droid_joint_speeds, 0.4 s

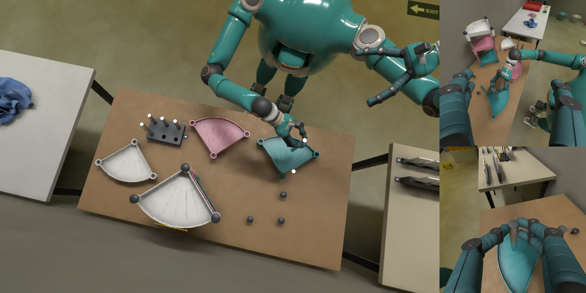R joints 82 25 -39 95 -98 65 -106, 473 170 263, 2 83 -56, 100 -2 1, 10, tips 0 -13 146, 12 14 147, -12 14 147. L joints 95 79 4 107 -58 99 -74, 347 206 578, 41 -70 -58, -86 -51 0, 126, tips 0 75 145, 12 -74 147, -12 -74 147. Torso joints 442. Base. Camera 817 -18 1208, -19 -10 -98, -41 91 -1

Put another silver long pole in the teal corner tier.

[0.23, -0.49, -0.21, -0.37, -0.21, -0.15, 0.08, 1.00, 0.000, 0.000, 0.000, 0.000, 0.000, 0.000, 0.000, 0.000, 0.000, -0.01, 0.00, 0.00, 0.00, 0.00, 0.00, 0.00, 0.00, 0.000, 0.000, 0.000, 0.000, 0.000, 0.000, 0.000, 0.000, 0.000, 0.001, 0.000, 0.000, 0.000]
